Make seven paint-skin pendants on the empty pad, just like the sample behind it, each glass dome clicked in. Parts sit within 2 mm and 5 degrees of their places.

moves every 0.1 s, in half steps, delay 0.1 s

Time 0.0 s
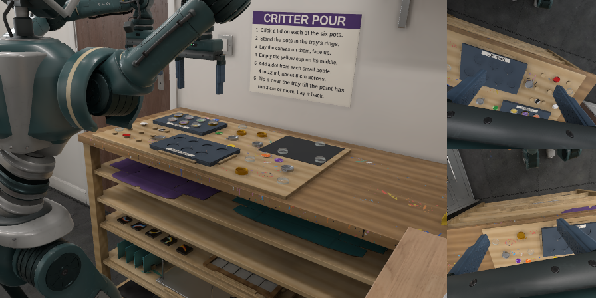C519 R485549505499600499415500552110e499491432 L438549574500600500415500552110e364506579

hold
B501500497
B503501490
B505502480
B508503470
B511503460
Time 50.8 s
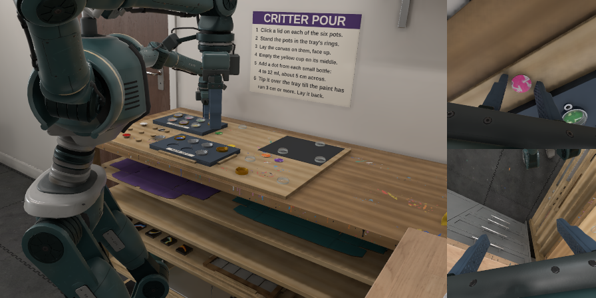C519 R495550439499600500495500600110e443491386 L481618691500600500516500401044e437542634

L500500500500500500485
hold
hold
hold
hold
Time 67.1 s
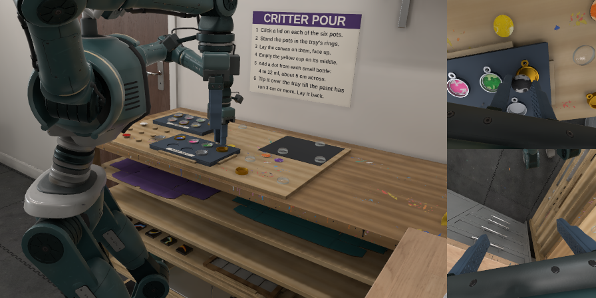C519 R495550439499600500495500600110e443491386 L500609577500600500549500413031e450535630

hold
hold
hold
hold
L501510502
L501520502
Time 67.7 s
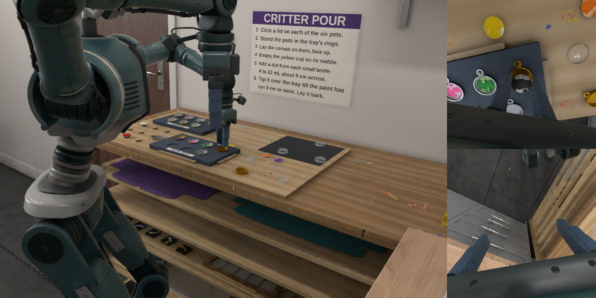C519 R495549439499600500495500600110e443491386 L501609576500600500546500411031e452535629

L501518502
L500512500
L500506500
L500502500500500500508
hold
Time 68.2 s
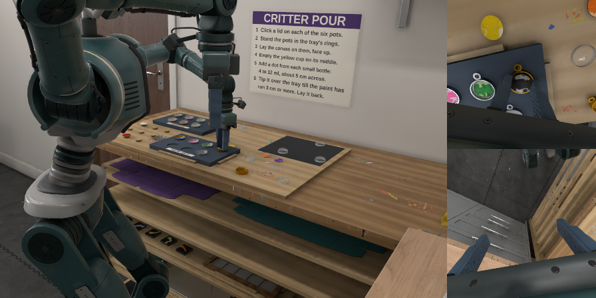C519 R495549439499600500495500600110e443491386 L501613576500600500547500412031e452536629

hold
hold
hold
hold
L500486500
L500472500500502500505
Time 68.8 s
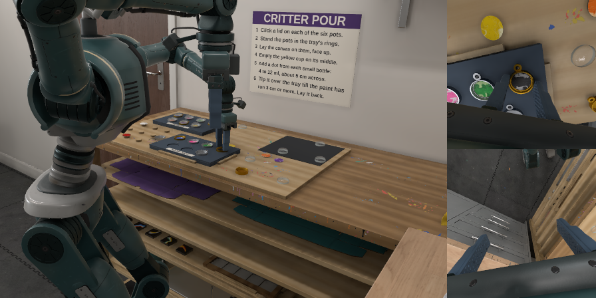C519 R495550439499600500495500600110e443491386 L501613576500600500547500412039e452536629

L502472505500518500500
L503482512500538500500
L507490521500562500500
L512494525500584500500
L512496527500594500500e489496505
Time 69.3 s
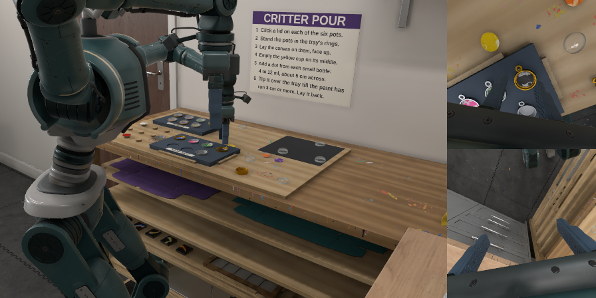C519 R495549439499600500495500600110e443491386 L502607579500600500514500401044e450535630

L511498528500596500500e489496505
L511498528500596500500e489500505
L512500527500596500500e491502504
L512500525500596500500e491500504
L510500526500596500500e494496501
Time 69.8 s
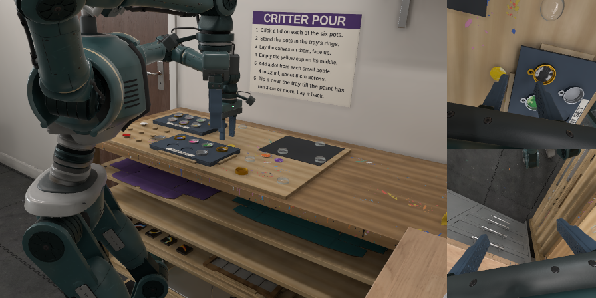C519 R495550439499600500495500600110e443490386 L505607587500600500432500427044e447535631

L511502528500596500500
L513502529499596498500
L512502527499596498500
L510506526500594500500
L507520521500576500500
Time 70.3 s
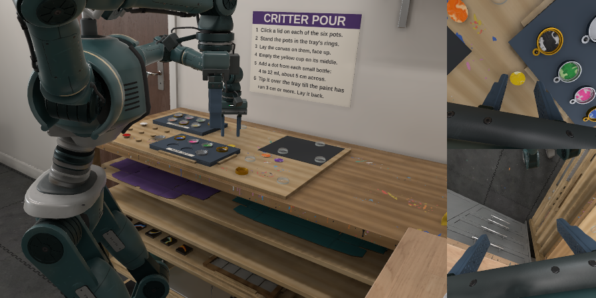C519 R495549439499600500495500600110e443491386 L508607594500600500400500506044e445536632

L507532515500552500500
L503526507502526499500
hold
L500500500500502500500
L500500500
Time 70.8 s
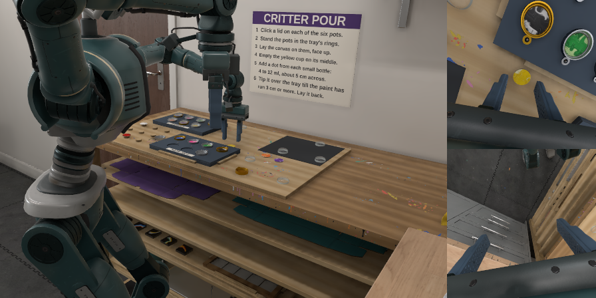C519 R495549439499600500495500600110e443491386 L509612597500600500408500538044e446537632

hold
L500504500
L500518500
L498532501
L498530501e509498496
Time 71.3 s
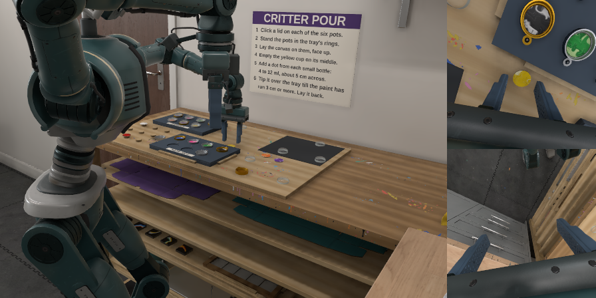C519 R495549439499600500495500600110e443491386 L509615597500600500408500538044e446537632

L500520500e506500499
L502510499e502500499
hold
hold
hold
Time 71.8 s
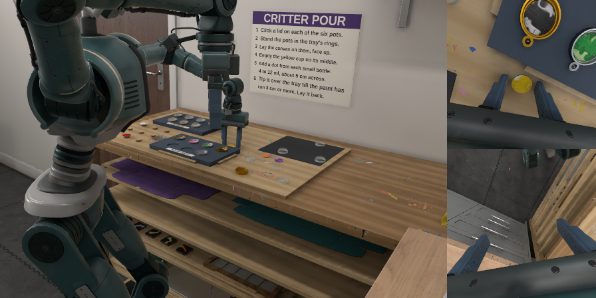C519 R495550439499600500495500600110e443491386 L509619597500600500408500538044e447538631

L500502500500500500485
hold
hold
hold
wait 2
L498486501500500500497
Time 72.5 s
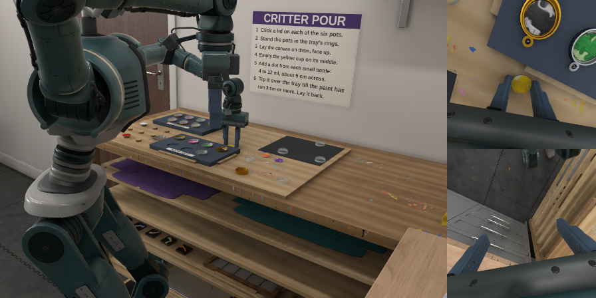C519 R495549439499600500495500600110e443491386 L509619597500600500408500538031e447538631

L497470499500496500500
L491448491500484500500
L481440478500466500500
L468454459500442500500
L456480447500422500500
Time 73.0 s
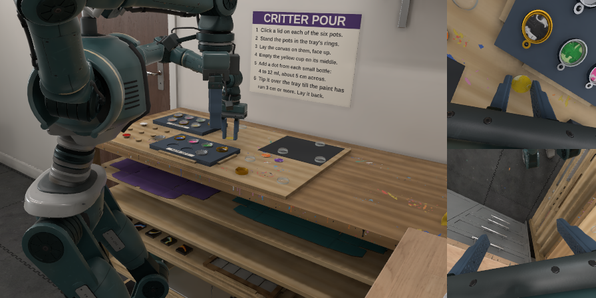C519 R495549439499600500495500600110e443491386 L507609595500600500404500526031e444536632

L452494443501414502500
L450498444501412502500e502496499
L452500443500412500500e507494497
L452502443500410500500e510496498
L451506441498410501500e515500495
